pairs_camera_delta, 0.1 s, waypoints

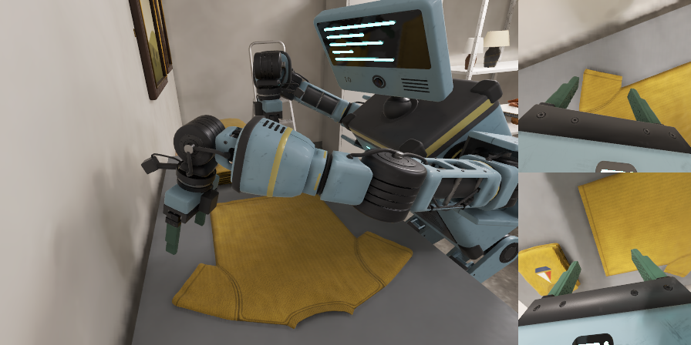R 35 -99 870, 5 91 40, 19 39 -90, 92. L -145 120 586, -23 84 48, 35 -39 85, 89. Base. Camera 483, -6 -91 -41

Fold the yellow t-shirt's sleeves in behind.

R: position x=-35 y=+21 z=+6 rotation rx=+0.2 ry=+0.2 rz=-0.6 grip=-6 | L: position x=-5 y=+9 z=+4 rotation rx=+0.6 ry=-0.3 rz=+1.8 grip=-7 | base forward=+0 left=+0 turn_left=+0.0
